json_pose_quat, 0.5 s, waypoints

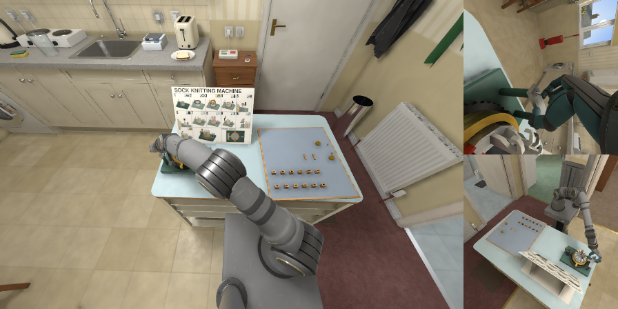R 456 499 106, 51 0 -86, 2 100 1, 11, tips 14 22 91, 15 55 91, 6 38 53. Base. Camera 12 162 698, 58 1 -81, 2 -100 0
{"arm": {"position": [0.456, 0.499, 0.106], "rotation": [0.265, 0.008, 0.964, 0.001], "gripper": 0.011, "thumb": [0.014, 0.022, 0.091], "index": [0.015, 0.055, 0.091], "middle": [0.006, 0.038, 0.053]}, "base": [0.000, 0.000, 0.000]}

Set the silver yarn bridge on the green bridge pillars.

{"arm": {"position": [0.455, 0.499, 0.103], "gripper": 0.000, "thumb": [0.014, 0.027, 0.089], "index": [0.016, 0.048, 0.089], "middle": [0.006, 0.038, 0.052]}}
